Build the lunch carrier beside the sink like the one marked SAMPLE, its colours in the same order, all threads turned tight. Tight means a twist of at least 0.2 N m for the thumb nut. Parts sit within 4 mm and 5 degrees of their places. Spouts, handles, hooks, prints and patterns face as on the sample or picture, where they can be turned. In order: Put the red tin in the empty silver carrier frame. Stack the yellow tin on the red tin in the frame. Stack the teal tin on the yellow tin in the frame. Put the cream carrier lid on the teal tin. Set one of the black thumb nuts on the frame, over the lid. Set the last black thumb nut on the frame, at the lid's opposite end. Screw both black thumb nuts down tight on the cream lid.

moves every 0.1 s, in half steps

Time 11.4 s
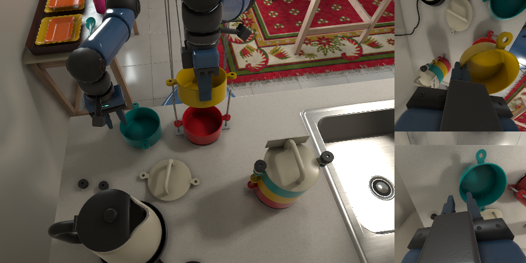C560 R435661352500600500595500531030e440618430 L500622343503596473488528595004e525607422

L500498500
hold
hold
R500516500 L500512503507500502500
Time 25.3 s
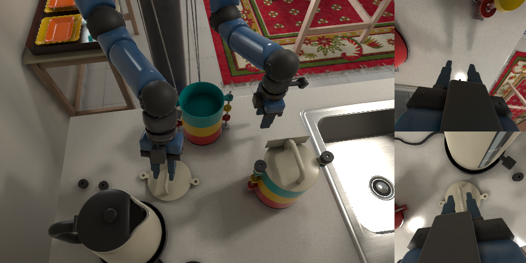C560 R473661310495593463401500514030e434612399 L546671359500600500488500599040e518632431

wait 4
R500498500
hold
hold
hold
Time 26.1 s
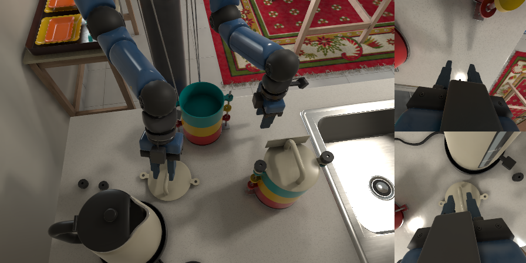C560 R473661310495593463401500514030e434612399 L546672359500600500488500599040e518632431

R498514501
R500530500
R500542500
R500546500
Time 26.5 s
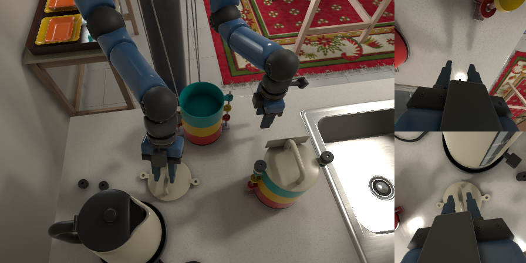C560 R472667309495593463401500514030e434613399 L546671359500600500488500599040e518632431

R498540501
R500528500
R500514500
hold
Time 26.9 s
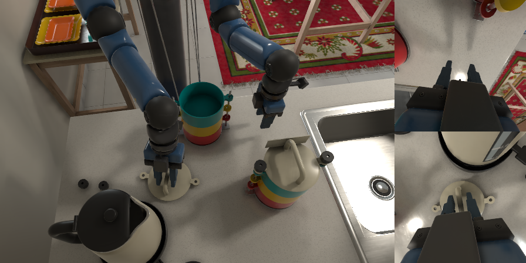C560 R472673309495593463401500514030e434612399 L546672359500600500488500599040e518632431

hold
R500500503500500500470
hold
hold
